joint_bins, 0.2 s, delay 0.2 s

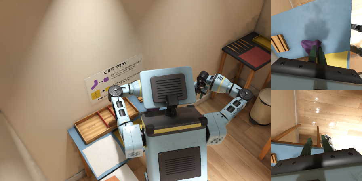R joints 127 64 -92 113 -86 92 -88, 469 -328 136, 1 0 -100, -69 -72 -1, 32. L joints 131 15 -97 104 99 -84 -5, 438 3 129, 0 0 -100, -100 5 0, 6. Torso joints 359. Base. Camera -750 320 1623, 67 -9 -73, -16 -99 -3

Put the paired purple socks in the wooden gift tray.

128 128 128 128 128 128 128 75 120 119 123 134 117 135 144 13 128 128 128 128
